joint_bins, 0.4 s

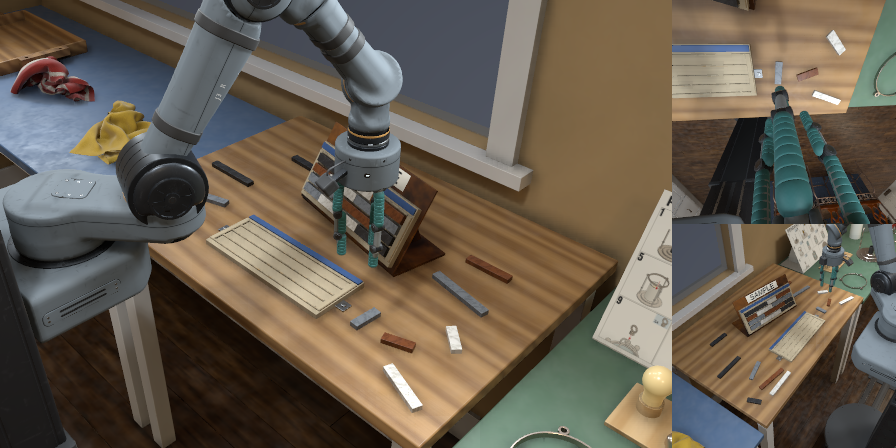R joints 50 -29 23 120 -12 45 -75, 452 -230 180, -1 0 -100, 68 -74 -1, 54. Torso joints 849. Base. Camera -255 -853 875, 59 57 -57, 70 -71 1

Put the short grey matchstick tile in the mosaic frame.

123 123 144 121 128 118 106 107 128 128 128 128
